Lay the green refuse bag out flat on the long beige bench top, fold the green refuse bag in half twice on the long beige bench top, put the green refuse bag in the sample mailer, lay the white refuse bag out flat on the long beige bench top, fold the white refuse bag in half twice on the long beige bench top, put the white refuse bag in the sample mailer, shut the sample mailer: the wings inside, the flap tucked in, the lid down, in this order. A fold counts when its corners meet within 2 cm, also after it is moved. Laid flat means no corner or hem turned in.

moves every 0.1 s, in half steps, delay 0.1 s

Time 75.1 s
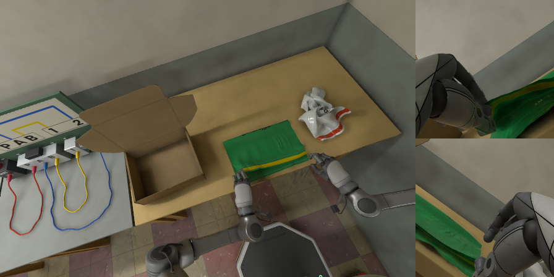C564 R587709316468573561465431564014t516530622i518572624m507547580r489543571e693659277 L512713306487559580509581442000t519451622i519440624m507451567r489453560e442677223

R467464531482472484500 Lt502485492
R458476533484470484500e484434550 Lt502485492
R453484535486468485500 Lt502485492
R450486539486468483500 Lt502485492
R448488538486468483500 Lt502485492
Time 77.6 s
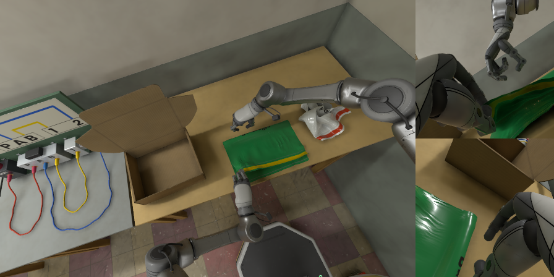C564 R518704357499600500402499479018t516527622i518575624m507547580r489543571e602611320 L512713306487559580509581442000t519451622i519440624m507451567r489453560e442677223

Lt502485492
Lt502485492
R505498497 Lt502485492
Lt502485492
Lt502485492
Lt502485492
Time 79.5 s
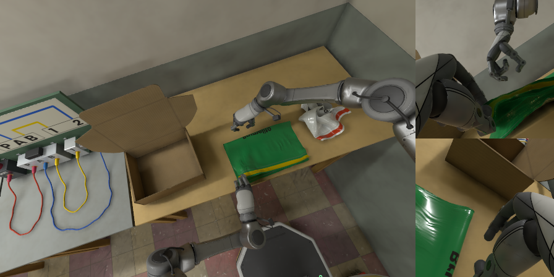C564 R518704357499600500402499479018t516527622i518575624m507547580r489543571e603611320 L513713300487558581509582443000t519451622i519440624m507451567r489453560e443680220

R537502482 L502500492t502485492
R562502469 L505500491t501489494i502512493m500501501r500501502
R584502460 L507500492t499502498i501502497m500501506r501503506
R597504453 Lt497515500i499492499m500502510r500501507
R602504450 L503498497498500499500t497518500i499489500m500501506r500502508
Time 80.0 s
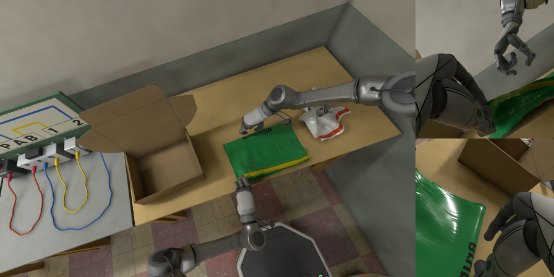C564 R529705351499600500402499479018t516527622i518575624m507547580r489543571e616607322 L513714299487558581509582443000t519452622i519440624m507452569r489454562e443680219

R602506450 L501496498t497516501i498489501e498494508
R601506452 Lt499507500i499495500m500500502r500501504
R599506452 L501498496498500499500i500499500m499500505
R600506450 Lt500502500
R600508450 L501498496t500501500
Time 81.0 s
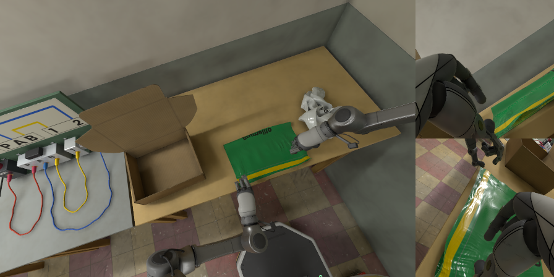C564 R578709327498600501402499479018t516527622i518575624m507547580r489543571e664601311 L514714297488560579510580441014t516471622i518428624m506453580r489456571e442680218

R514532469 L515508454498498499500t499504500i499496500e509518486
R506532481 L522510444502498501500t499507500i499493500e518528483
R501530490 L531510436510496503500t498510500i499490500e528538477
R502526494 L536508434516496503500t498508501i499492501e538544474
R501520496 L532506445516496503500e534536479
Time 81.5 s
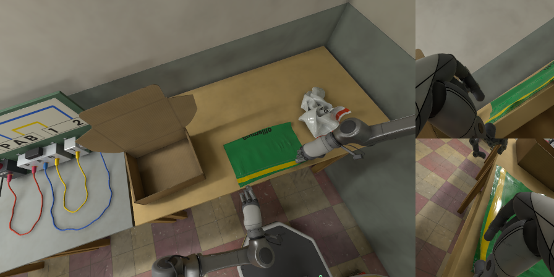C564 R585718319499600500402499479018t516527622i518575624m507547580r489543571e668607310 L519716284486560579510580441024t515477622i517421624m506453581r489456571e446686213

R499512497 L519504468510496501500e523522488
R498494499 L507502485506498502500
R497476501 L502500494502500501500
R487460507
R472450514
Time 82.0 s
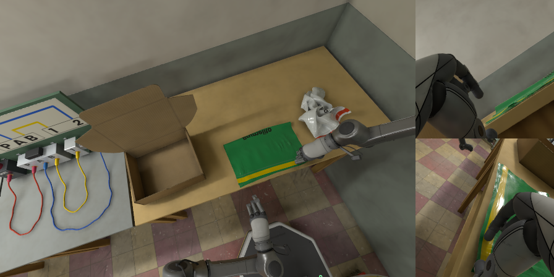C564 R585719319499600500402499479018t516527622i518575624m507547580r489543571e668608310 L524717276483553583510585448031t514482623i516416625m506453581r489456571e451692210

R450452526
R429460538
R414466546
R409468549
R408472551
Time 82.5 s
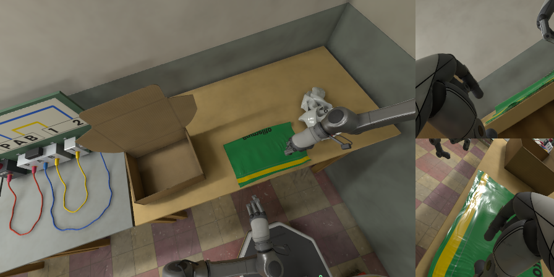C564 R573709326499600500402499479018t516527622i518575624m507547580r489543571e655600315 L524717276483553583510585448031t514482623i516416625m506453581r489456571e451692210

R410478551
R411490556
R412502560 L501498498
R413508563
R416510561
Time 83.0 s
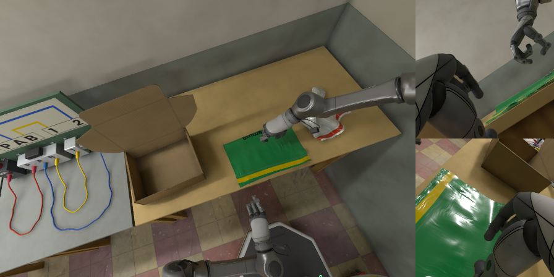C564 R546704343499600499402499479018t516527622i518575624m507547580r489543571e632601321 L524717276483553583510585448031t514482623i516416625m506453581r489456571e451692210

R427510552
R442508543
R466504527
R489500509
hold
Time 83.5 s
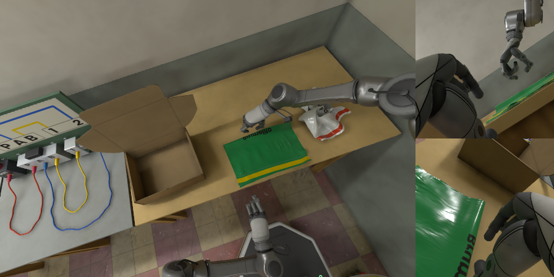C564 R528706356499600499402499479018t516527622i518575624m507547580r489543571e612610322 L524717276483553583510585448031t514482623i516416625m506453581r489456571e451692210

hold
R499502496 L504500501
R485512487 L513512511504498501500
R467524477500498500500 L526522519510494501500e542532501
R459538470500496500500 L531524520510492501500e550540489
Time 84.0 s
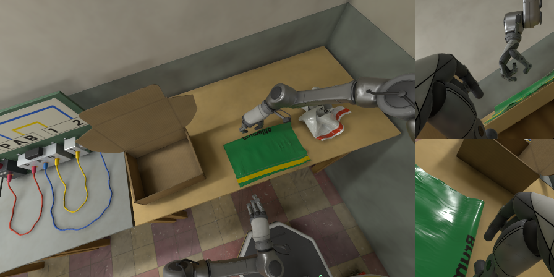C564 R528707356499600500402499479018t516527622i518575624m507547580r489543571e611611322 L524717277483553583510585448031t514482623i516416625m506453581r489456571e453693210

R460544468 L526520519508494502500e542532492
R472544476502498501500 L515512511
R488540486
R499530489500498500500 L503500499500500500500
R505520483500498500500
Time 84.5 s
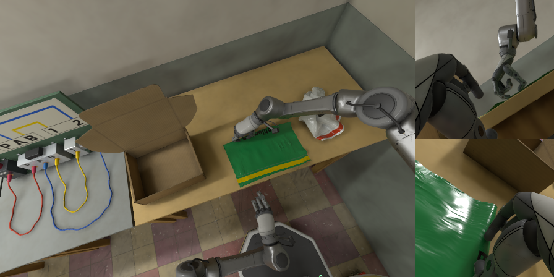C564 R518719349499600500403499477018t516527622i518575624m507547580r489543571e604620320 L530722281479547586511588454031t514482623i516416625m506453581r489456571e461699209

R508508475502496501500
R512506468500494500500
R513506466500494500500
R512506468i499501501
R511506472500496500500
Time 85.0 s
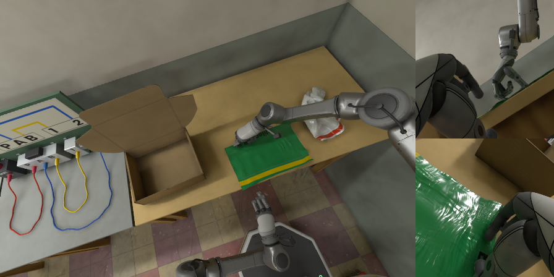C564 R520721343499600500404499473018t516527622i518574623m507547580r489543571e606620321 L530722281479547586511588455031t514482623i516416625m506453581r489456571e462700209

R509506478
R505506485t500499501
Ri500502501
R504506495i499502502
hold
Rt499499502
Ri499503502 L497498501t500501501i500499501
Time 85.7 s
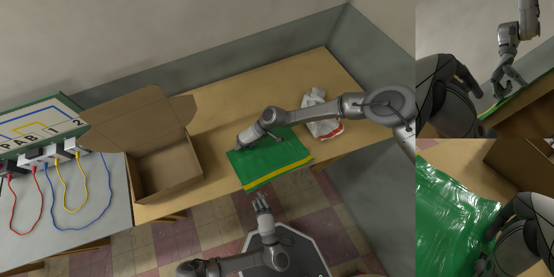C564 R521721339499600500404499471017t516527622i517574623m507547580r489543571e608619321 L530722281479547586511588455031t514482623i516416625m506453581r489456571e462700209

L486496510
L472496523
L467496538
Rt499498501i499503501 L469494545e480478523
L478490543e485480527
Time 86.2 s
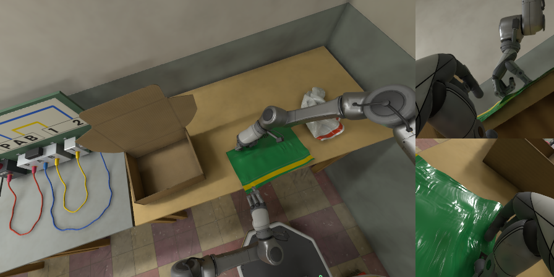C564 R521721339499600500404499471017t516527622i517574624m507547580r489543571e608619321 L524722288479547586511588455033t514483624i516415626m506453581r489456571e458697210

Rt499497501 L484484537t500499498i500502498
L492476525t501495498i501505498
L496468513
R503506497 L498470508i501504499
R503504497t499496501i499504501 L498476508i500505500
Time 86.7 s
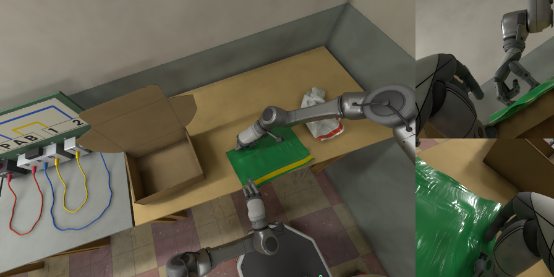C564 R521721339499600500404499471018t516527622i517574624m507547580r489543571e608619321 L521716295479547586511588454026t515479622i517420624m506453581r489456571e455693215

R503498497t499492501i499508501 L499486510t500499500i500505500
R503490499t499491500i499509500 L499496508t500498500i500505500
R502482501t499492500i499508500 L499502502t501496500i501505500
R502474501t500499500i500501500 L501504498t501496500i501505500
R498472499t500502500i500497500 L501504496t501496500i501505500
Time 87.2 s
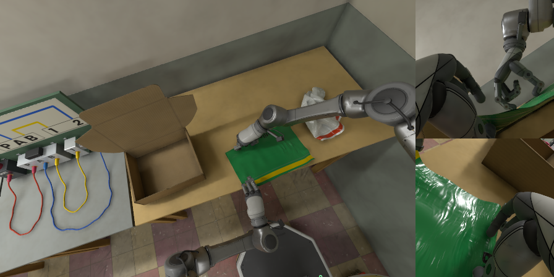C564 R521718339499600500404499471032t514518623i516584624m507547580r489543571e608617321 L520715297479547586511588454019t515475622i518427624m506453581r489456571e454692216

R493474496500502500500t501503499 L501504496t501496500i500505500
R487480489500508500500i500497499 L501504496t501496500i500505500
R480484483500512500500t500501500 L501504496t501496500i500505500
R475486479500514500500 L503504497t501496500i501505500
R474490477500514500500 L503504497t501496501i501506500
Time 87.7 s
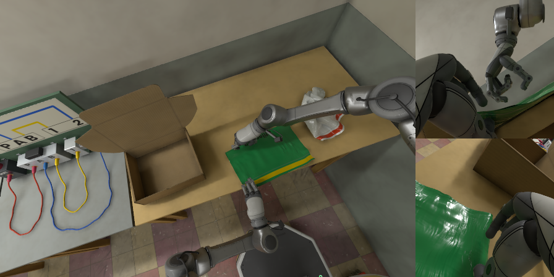C564 R518713337499600500403499477026t515521622i517580623m507547580r489543571e607612321 L520716296479547586511588455009t517469622i518434624m506453580r489456571e454692215

R474490477500514500500 L501504496t501496501i501506500e500498506
R474490477500514500500 L501504496t501496500i500506499
R472490476500514500500 L501504496t501495500i500506500
R474490477500516500500 L503504497t501495500i500505500
R474488477502516501500 Lt501495500i501505499
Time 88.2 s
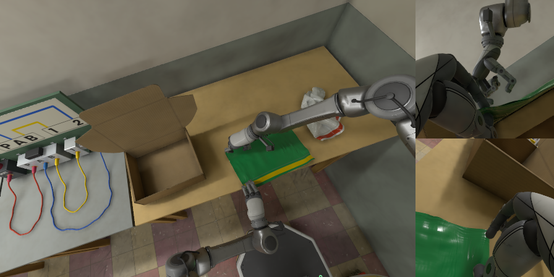C564 R510711331500600500400500490026t515521622i517580623m507547580r489543571e602608320 L520717296479547586511588454000t518462622i519442624m506453580r489456571e454693216

R476490478501514503500 L503502497t501495500i501505498
R481492481499510502500 L501502496t501495500
R485494487500508500500 L501502498t500499500i500502499
Lt501487495i502514492m500500498r500500498
R499498496 Lt503476488i505524483m501500496r500500497
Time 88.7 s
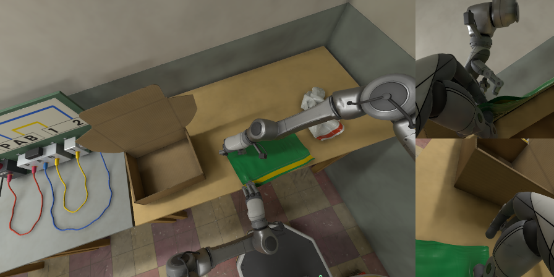C564 R504709327499600500400499501026t515521622i517580623m507547580r489543571e597605319 L521718295479547586511588455000t518459623i520443625m506453580r489456571e455693215

Lt504469482i506530475r500500497
R503498499 Lt504469482m500500497r500500497
Lt504469483m500500497r500500497
R503500499 Lt504469483m500500497r500500497
R501516498500498500500 Lt504469483m500500497r500499497
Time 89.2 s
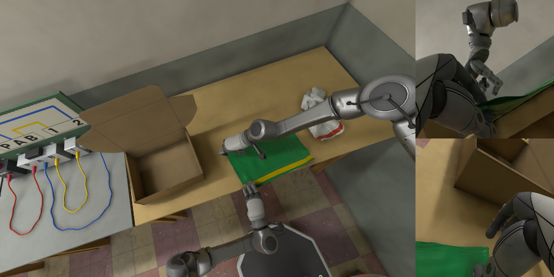C564 R504709327499600500400499501026t515521622i517580623m507547580r489543571e597604318 L521718295479547586511588454000t518458622i520444624m507453575r489456566e455693215

R501534498 Lt504469483m500500497r500499497
R501546498500496500500 Lt504469484m500500497r500499497
R501548498 Lt504469484m500500497r500499497
R501538498 Lt504469484m500500497
R503524499 Lt504469484m500499498r500499498
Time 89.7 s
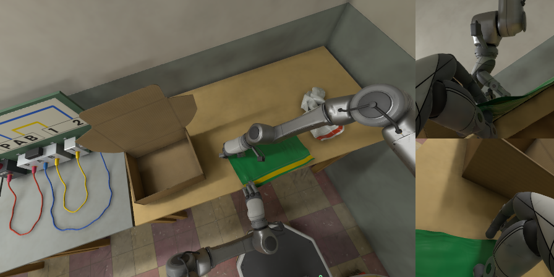C564 R504718327500600500400500499026t515521622i517580623m507547580r489543571e596613319 L521718295479547586511588454000t518459622i520444624m507453570r489455562e455693215

R503510499 Lt504469484r500499499
Rt500501500i500499500 Lt504469484m500499499
R505506497t501504501i501496501 Lt504469484
R509506499 Lt504469484
R511506499t501504501i501496501 Lt504469484
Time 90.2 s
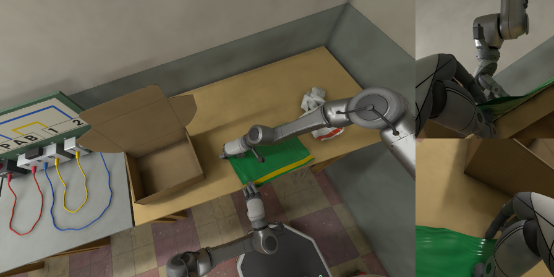C564 R504721327499600500400499499023t515523622i517578623m507547580r489543571e596616319 L521718295479547586511588455000t518459622i520444624m507452568r489453560e455693215

R513506498t501504500i500495500 Lt504469484
R513506498t501504500i500495500 Lt504469484
R511506497t500504500i500495500 Lt504469484
R511506497t501504501i501496501 Lt504469484
R513506498i500496501 Lt504469484
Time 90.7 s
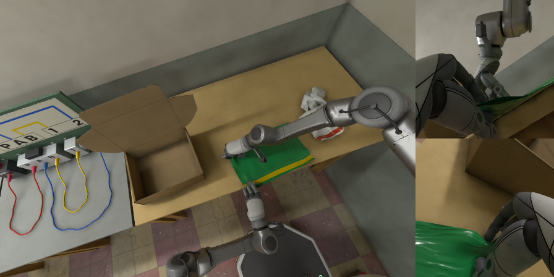C564 R506721327499600500400499499014t516530621i518573623m507547580r489543571e598616319 L521718295479547586511588454000t518459622i520444624m507452568r489453560e455693215

R513506498t500504501i500496501 Lt504469484
R513506498t500504500i500495500 Lt504469484
R513506498t501504500 Lt504469484
R513506498t501504500i501496500 Lt504469484
Rt500503501i500496501 Lt504469484
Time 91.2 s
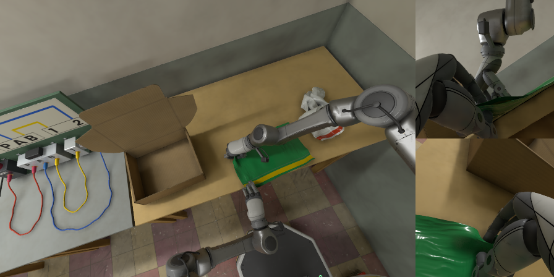C564 R508721327499600500400499499004t518537622i518568623m507547580r489543571e600616320 L521718295479547586511588455000t518459622i520444624m507452568r489453560e455693215

Rt500503501 Lt504469484
Rt500503501i500496501 Lt504469484
Rt501504500i501496500 Lt504469484
Rt501504500i501495500 Lt504469484
Rt500504500 Lt504469484
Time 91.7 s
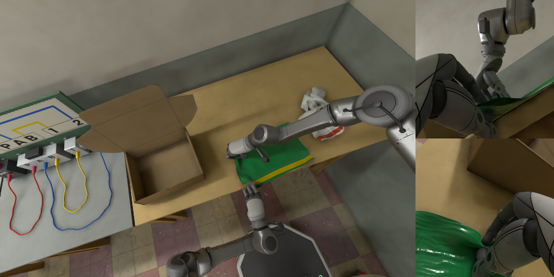C564 R508721327499600500400499499000t518542622i519563623m507547580r489543571e601616320 L521718295479547586511588455000t518459622i520444624m507452568r489453560e455693215

Rt501504501i500496501 Lt504469484
Ri500496500 Lt504469484
Rt500501500i500499500 Lt504469484
Rt501512495i502488494m500500499r500500498 Lt504469484
Rt503523488i505478487m500500496r500500497 Lt504469484
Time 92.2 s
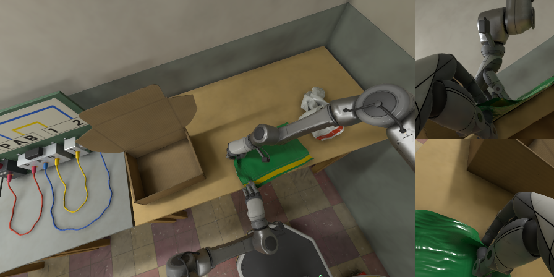C564 R508721327499600500400499499000t519544623i519562624m507547580r489543571e601615320 L521718295479547586511588455000t518459622i520444624m507452568r489453560e455693215

Rt504530482i506471480r500500497 Lt504469484
Rt504529483m500500497r500500497 Lt504469484
Rt504529483m500500497r500500497 Lt504469484
Rt504529483m500500497r500500497 Lt504469484
Rt504529483m500500497r500501497 Lt504469484
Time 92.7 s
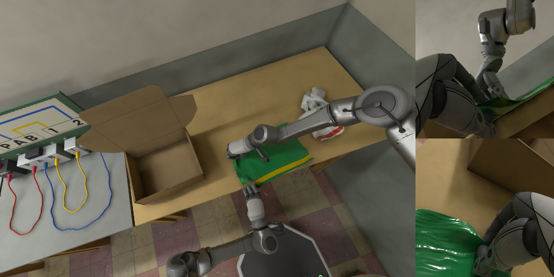C564 R508721327499600500400499499000t519546621i519561623m507547574r489543566e601616320 L521718295479547586511588454000t518459622i520444624m507452568r489453560e455693215

R505500497t504529483m500500497r500501497 L504496501499500504500t504469484
R507492498500500500500t504529483m500500497r500501497 L510490503495500509500t504469484
R510478501499502502500t504529483m500500497r500501497 L515480507493500515500t504469484
R511464504t504529483m500501497 L520472510489500522500t504469484
R513458504501502503500t504529483r500501499 L524468512487500527500t504469484
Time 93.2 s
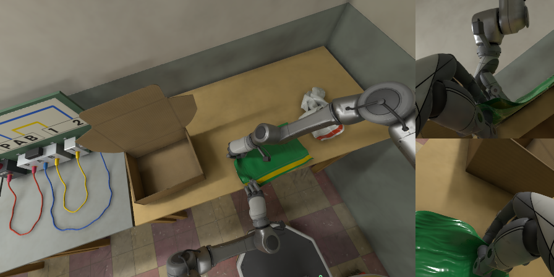C564 R510718328499600500400499500000t519546621i519561623m507547570r489545561e602614320 L522716296475548584504587451000t518459622i520444624m507452568r489453560e455693217

R513460504501502503500t504529483r500502499 L524466512487500527500t504469484e507490536
R511464504499504502500t504529483 L520472510488500524500t504469484
R508470502t504529483 L516478509490500520500t504469484
R506480502t504529483 L511484504494500513500t504469484
Rt504529483 Lt504469484
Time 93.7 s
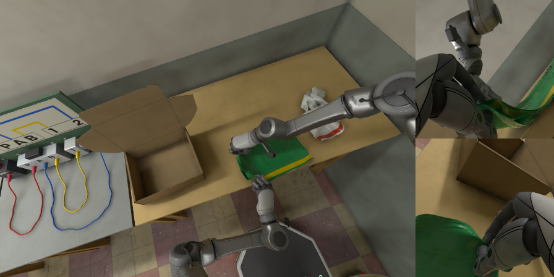C564 R512709329497600500400497502000t519546621i519561623m507548568r489547560e606606321 L527709299464551578486580442000t518459622i520444624m507452568r489453560e457691224

Rt504529483 Lt504469484
Rt504529483 Lt504469484
Rt504529483 Lt504469484
R506494500501500503500t504529483 L506494502499500504500t504469484
R515486505501502503500t504529483 L515486507496500511500t504469484
R527476513499504502500t504529483 L526478510491500520500t504469484
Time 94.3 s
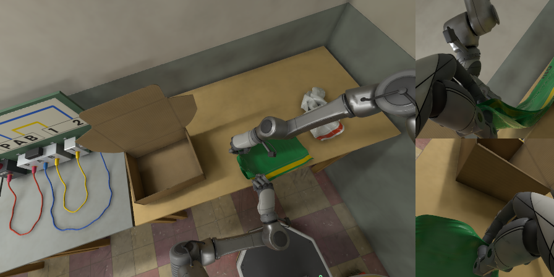C564 R512709329497600500400497502000t519546621i519561623m507548568r489547560e607605321 L527708300463551578485579441000t518459622i520444624m507452568r489453560e458691225

R538466520499504504500t504529483 L536468513489500528500t504469484e528494543
R546462521501504504500t504529483 L541462517488500532500t504469484e534492553
R547460523501506504500t504529483 L545460518488502532500t504469484e539492554
R545462523501504504500t504529483 L545462518487502534500t504469484e540490553
R543462522501504504500t504529483 L543464518487502534500t504469484e542486553
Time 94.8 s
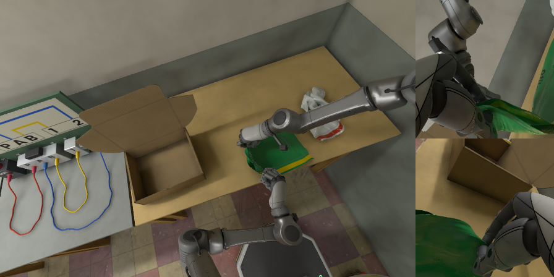C564 R522701334493600501400493506000t519546621i519561623m507548568r489547560e619600321 L536700304451547573466567434000t518458622i520444624m507452568r489453560e466690236

R543466522499502504500t504529483 L543466518487504534500t504469484e540484553
R543470522499502504500t504529483 L541470517487506534500t504469484e537480549
R540474519500500506500t504529483 L541474517488508532500t504469483e534478546
R540476519500500506500t504529483 L541478517488508532500t504469483e534476544
R540482519500500506500t504529483 L541482517490510532500t504469484
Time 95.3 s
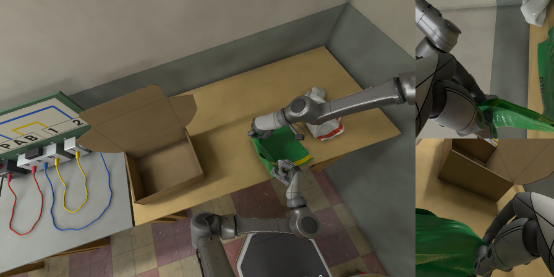C564 R533692341489599501401489508000t519546621i519561623m507548568r489547560e633597320 L546691309440538571445545429000t518458622i520444624m507452568r489453560e477686249

R542490520500500506500t504529483 L541490517490510532500t504469484
R541500522500500506500t504529483 L543500518490512532500t504469484
R543506522500500506500t504529483 L545506518490514532500t504469483
R543510522501500509500t504529483 L543512518492514531500t504469483e525474533
R543514522501500509500t504529483 L543514518492516531500t504469484
